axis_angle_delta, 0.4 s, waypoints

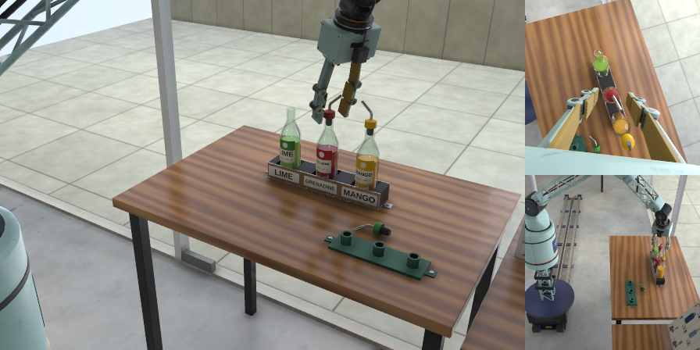R 940 -197 233, 13 24 -96, 91 -42 1, 72. Base. Camera -280 -825 747, 73 51 -46, 57 -82 -1

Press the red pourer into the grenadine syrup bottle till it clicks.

position: 0.3 0.7 0.0; rotation: -0.59 0.24 0.77 18.3; gripper: 6.4
base: 0.0 0.1 0.0
